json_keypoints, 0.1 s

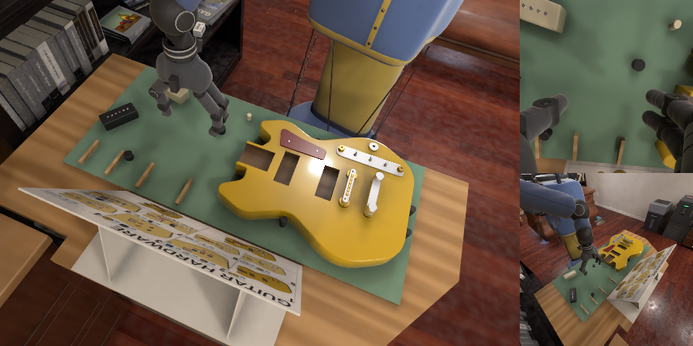R 781 -144 95, 0 1 -100, -27 96 1, 98, tips 0 -61 176, 15 60 178, -15 60 178. Base. Camera 1154 244 716, -47 -24 -85, -56 82 8
{"arm": {"points": [781.9, -146.0, 215.0, 797.5, -201.1, 94.2, 765.3, -87.7, 95.8], "thumb": [0.0, -60.7, 176.5], "index": [15.2, 59.7, 177.7], "middle": [-15.2, 59.6, 177.8]}, "base": [0.0, 0.0, 0.000]}

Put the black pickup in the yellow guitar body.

{"arm": {"points": [801.1, -201.9, 214.1, 832.2, -251.6, 93.8, 770.7, -150.6, 94.3], "thumb": [0.0, -60.8, 176.4], "index": [15.2, 60.0, 177.7], "middle": [-15.2, 59.9, 177.8]}}
